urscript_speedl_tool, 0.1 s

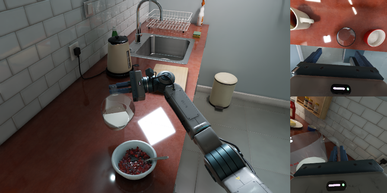R -117 438 657, -99 9 -14, -17 -55 82, 9. L -220 489 -490, 0 100 0, 30 0 95, 110. Camera 647, 1 58 81, 100 -2 0

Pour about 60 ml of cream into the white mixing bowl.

speedl(in_tool([0.079, -0.065, 0.011, 0.16, 0.29, -0.68]), a=5) # right
rq_move(254) # right
speedl(in_tool([0.000, 0.000, 0.000, 0.00, 0.00, 0.00]), a=5) # left
rq_move(0) # left
